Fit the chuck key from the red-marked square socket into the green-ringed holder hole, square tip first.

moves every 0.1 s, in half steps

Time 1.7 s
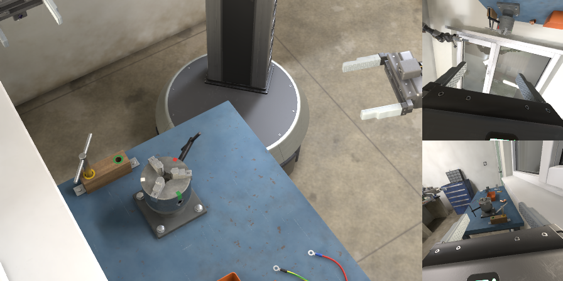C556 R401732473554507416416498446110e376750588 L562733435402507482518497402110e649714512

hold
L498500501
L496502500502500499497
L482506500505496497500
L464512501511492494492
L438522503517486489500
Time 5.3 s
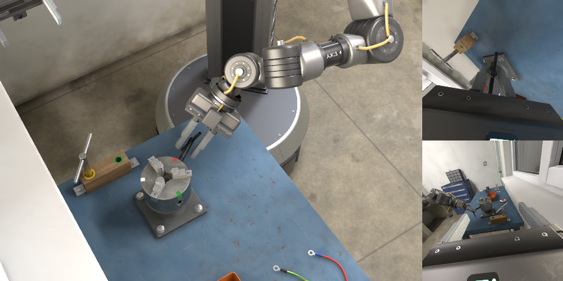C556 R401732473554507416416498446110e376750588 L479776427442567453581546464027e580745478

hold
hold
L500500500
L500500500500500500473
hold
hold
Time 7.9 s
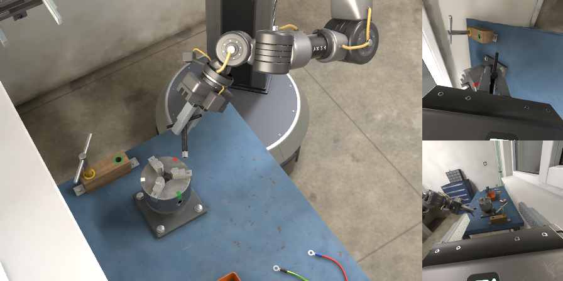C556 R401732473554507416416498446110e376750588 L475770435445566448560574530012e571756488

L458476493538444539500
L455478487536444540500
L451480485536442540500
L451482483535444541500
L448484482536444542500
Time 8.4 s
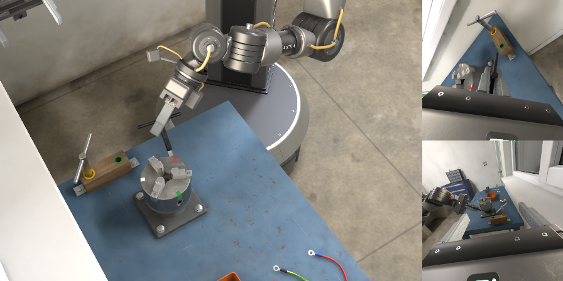C556 R401732473554507416416498446110e376750588 L463765432449565444509569572012e553759495

L449486479534444543500
L446490479534444543500
L447492476532444544500
L446496479532444544500
L451500480531446542500
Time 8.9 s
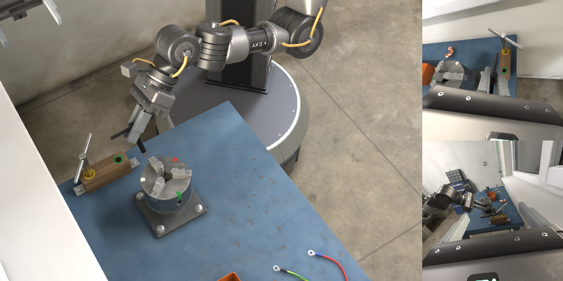C556 R401732473554507416416498446110e376750588 L450764427453565440450537579012e541756495

L453502484528448542500
L461504486525452539500
L468506490522458534500
L477506491516470526500
L484504495509478518500
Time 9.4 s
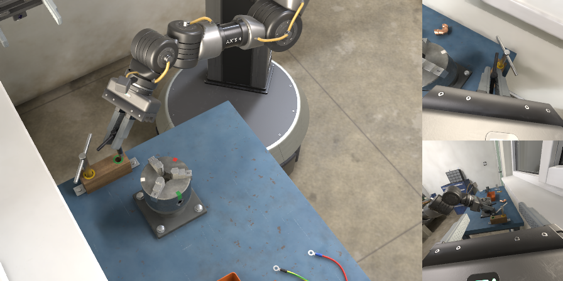C556 R401732473554507416416498446110e376750588 L442765424456565437421505561012e529752497

L492502497506488511500e495492494
L497500499503494505500
hold
hold
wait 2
L499502498
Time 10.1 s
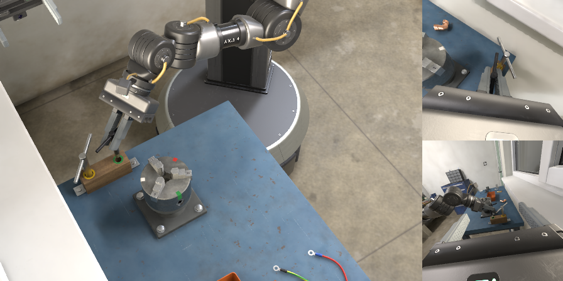C556 R401732473554507416416498446110e376749588 L440766424457564436417500556012e528751497

L501506497
L501508497
L501508497501500497500
L501510497
L500510500
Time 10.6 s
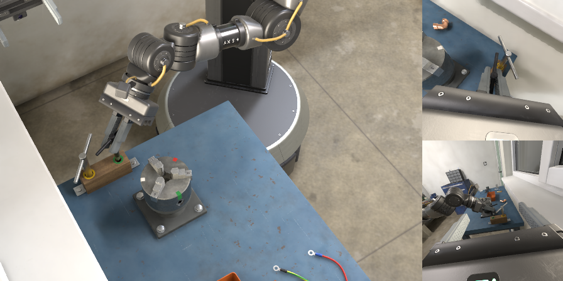C556 R401732473554507416416498446110e376749588 L440768423457565437417500556012e528751497

L501512502
L501510502
L502510499
L500510500
L500510500
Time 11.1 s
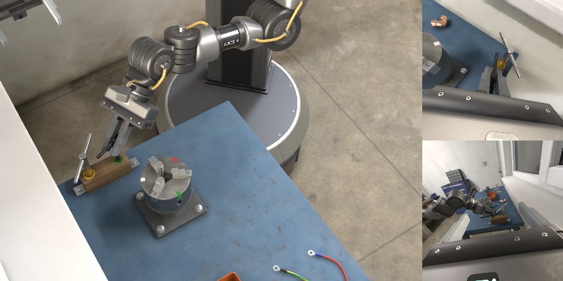C556 R401732473554507416416498446110e376749588 L440771423457565437417500556012e528751497

L500510500
L502510499
L501510502
L501510502
L500510500
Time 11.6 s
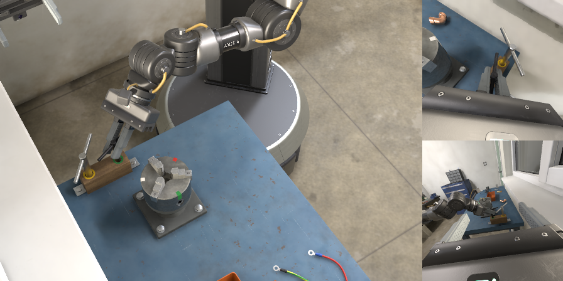C556 R401732473554507416416498446110e376749588 L440773423457565437417500556012e528752498

L500510500
L500510500
L501510502
L501510502
L500510500
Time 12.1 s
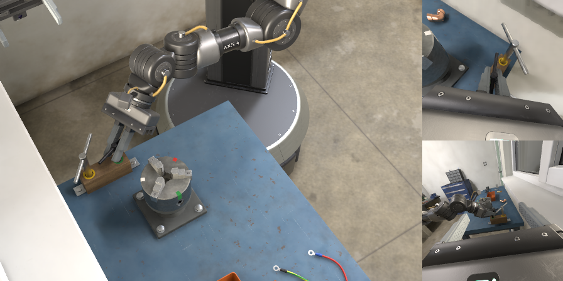C556 R401732473554507416416498446110e376749588 L440776423457565437417500556012e528752499

L500510500
hold
hold
hold
L500500500500500500500
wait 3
L500500500500500500520
hold
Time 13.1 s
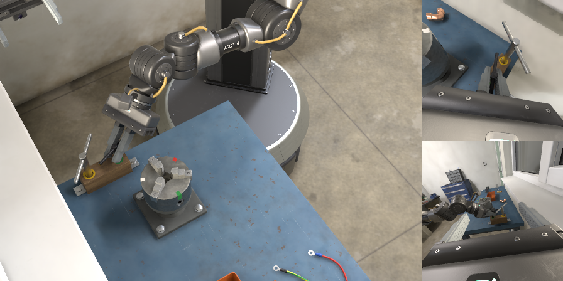C556 R401732473554507416416498446110e376749588 L440777423457564436417501556012e528753499

hold
hold
hold
hold
hold
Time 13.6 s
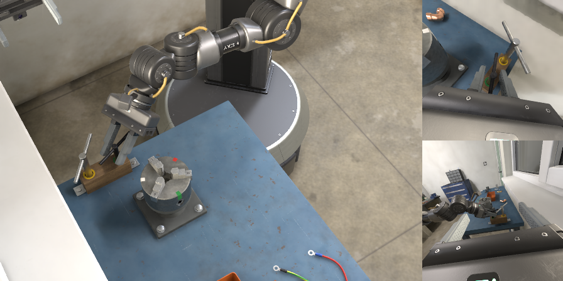C556 R401732473554507416416498446110e376749588 L440777423457564436417500556032e528752499

L504500503
L507496510
L515486519
L519472528
L526458536501500502500
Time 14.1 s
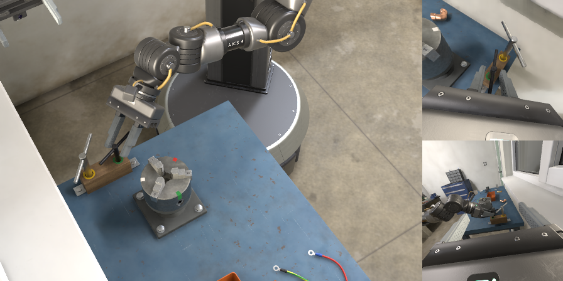C556 R401732473554507416416498446110e376749588 L443773427457564436417500556032e531755500

L529446543
L532434549
L532432549
L529436543
L524450533
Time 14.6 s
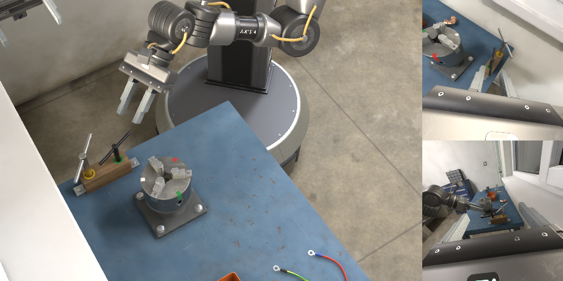C556 R401732473554507416416498446110e376749588 L451758438457564437417500556032e539756496

L515466519
L506484511
hold
hold
hold
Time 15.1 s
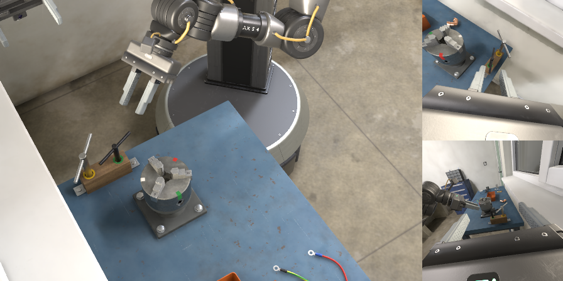C556 R401732473554507416416498446110e376749588 L452755440457564437417500556032e541754493

hold
hold
hold
hold
hold
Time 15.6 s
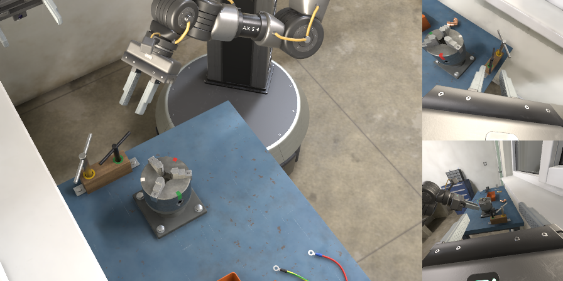C556 R401732473554507416416498446110e376749588 L452755440457564437417500556032e541754493

done
